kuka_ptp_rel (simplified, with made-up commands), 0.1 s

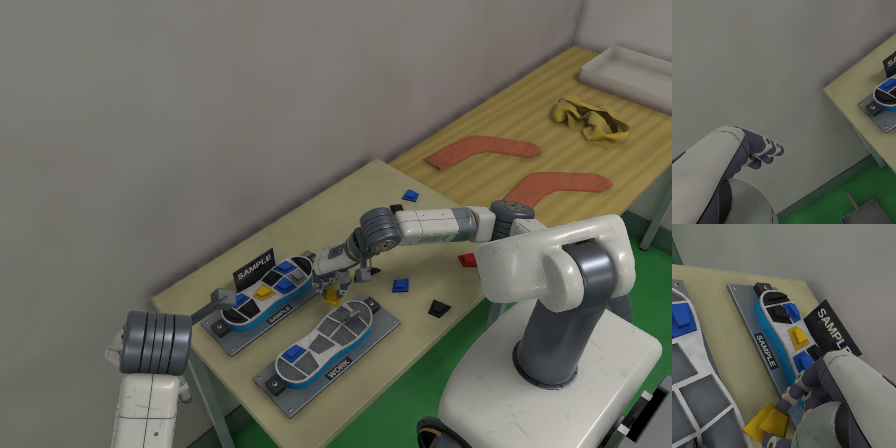R joints 62 36 -63 112 52 -76 32, 535 -58 74, 0 0 -100, 81 58 0, 11, tips 16 29 124, 16 65 126, 6 45 63, -10 43 55, -22 42 51. L joints 98 78 -59 119 86 -95 40, 452 350 312, 0 0 -100, -100 0 0, 96, tips 15 12 123, 21 -106 124, 4 -106 125, -13 -107 122, -28 -104 102. Torso joints 657. Camera -57 443 1010, 55 -48 -68, -69 -73 -4

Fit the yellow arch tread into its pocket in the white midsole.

R: PTP_REL {A1 0.49, A2 -1.08, A3 -0.41, A4 -1.17, A5 4.41, A6 1.37, A7 -7.65}
R: GRIP(0.0)
